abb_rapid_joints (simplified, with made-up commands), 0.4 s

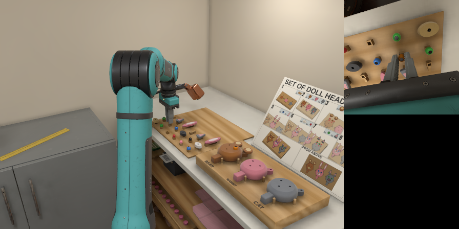R joints -64 14 97 0 69 54, 381 645 40, 0 0 -100, -16 99 0, 15. Base. Camera -10 -617 666, 28 87 -41, 95 -32 -3
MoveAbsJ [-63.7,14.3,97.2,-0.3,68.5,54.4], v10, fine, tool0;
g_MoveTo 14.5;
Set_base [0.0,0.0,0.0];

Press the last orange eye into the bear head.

MoveAbsJ [-61.8,11.2,97.5,-0.3,71.3,52.5], v150, fine, tool0;
g_MoveTo 8.8;
Set_base [0.2,0.3,0.0];
